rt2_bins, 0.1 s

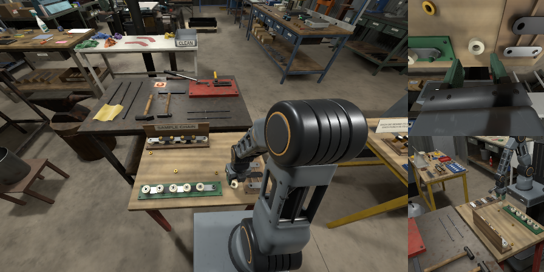R 318 4 78, -7 -1 -100, 18 -98 0, 54. Base. Camera 18 163 724, 66 -3 -75, -5 -100 0

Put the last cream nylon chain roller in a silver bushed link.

0 128 127 121 128 128 128 109 128 128 128
